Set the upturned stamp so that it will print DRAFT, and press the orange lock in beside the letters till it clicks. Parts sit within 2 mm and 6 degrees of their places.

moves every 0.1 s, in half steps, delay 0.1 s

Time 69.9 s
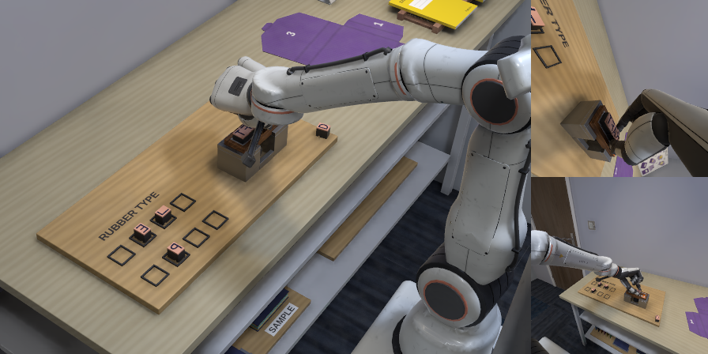C541 R506746570534577554418496557008t521546676i522587678m509564589r486561580l469559572e585645463

Rt500499500i500501500
hold
Rt500498500i499501499
Rt500498500i499502500
R501496498t500495500i499505500m500500502r500499501l500499501
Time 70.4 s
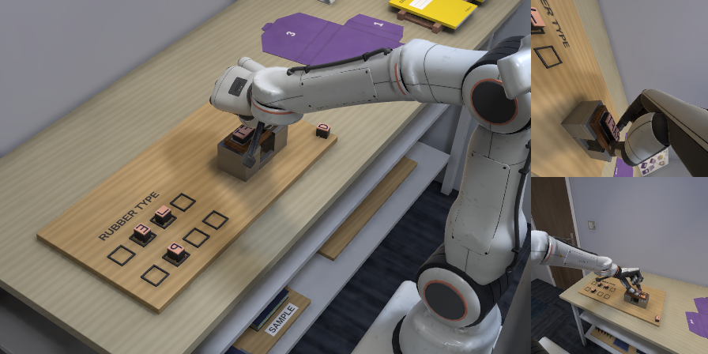C541 R506746570534577554418496557011t520544676i521590678m509564589r486561580l469559572e585645463

Rt501490500i500510500m500499507r500496504l500498505
R502496501t501487500i500512499m500499506r500497509l500498504
R502494501i500509500m500499510r500500507l501498508
R502492501502502501500m500500506r500499505l501499505
R506488502503508507500m499500508r500500503l500500504
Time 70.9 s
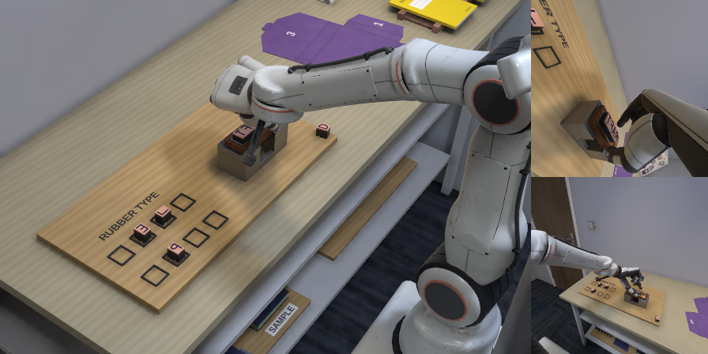C541 R506745570534577554418496557030t521531676i521602678m509562598r486559588l469556579e586645463

R511486505505514511500m499499505r500500503l500500502
R518486509507520514500m500500503r500500503l500500502
R519488510509526518500m500500502r500500503l501500502
R519488510511528519500l501500502
R519488510513528520500r500499502
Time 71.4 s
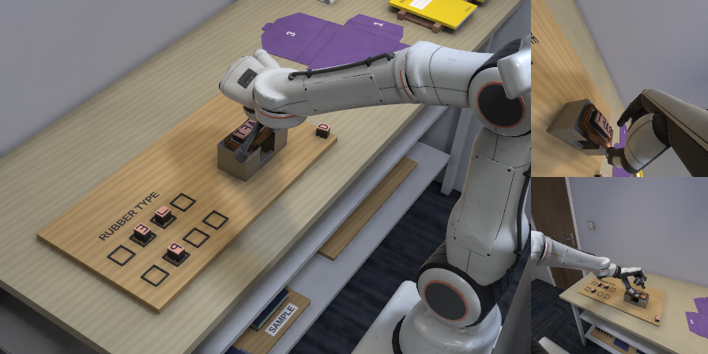C541 R510742572533578553433480571032t521530676i521604678m509562605r486558592l469556583e587645462

R521490512513528520500l501499501
R521492509512528518500
R519492510511528517500
R519494510511528519500
R518494509511528519500
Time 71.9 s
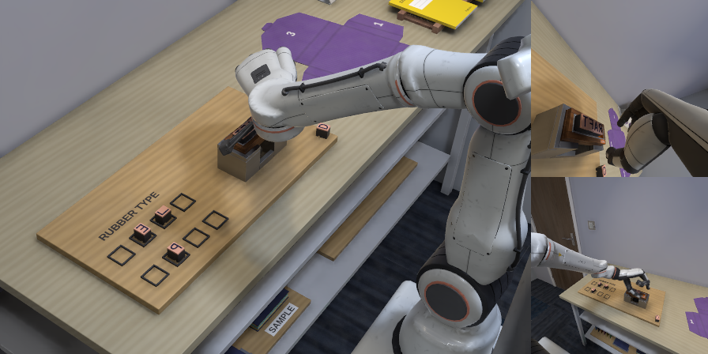C541 R515740575531579552457463582032t521530676i521604678m509561605r486557594l470555584e585645463

R518492509511528517500
R518492509511528517500
R518494509511528519500
R519496508511530519500
R518496509511530519500
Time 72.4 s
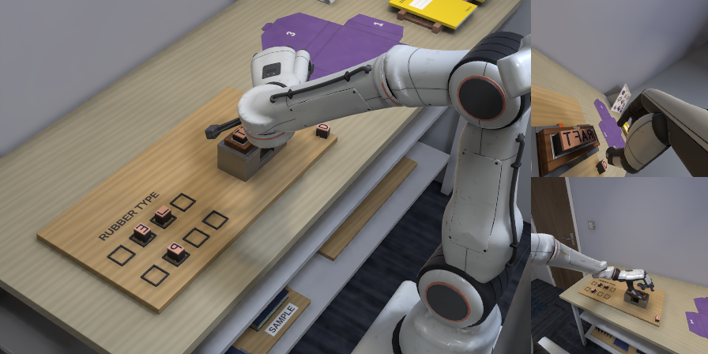C541 R520738578530580552492448585032t521530676i521604678m509561605r486557594l470555584e580645467

R518494509511528519500
R518494509511528517500
R516494508509524516500
R513498506507518512500
R509498504504512508500
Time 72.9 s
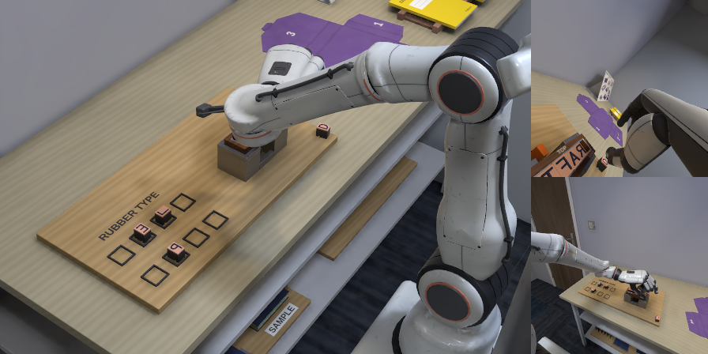C541 R524737580529580552519442579032t521530676i521604678m509561605r486557594l470555584e575646470

R503498502502508504500
hold
hold
hold
R503498499502502501500
R504498501502504504500
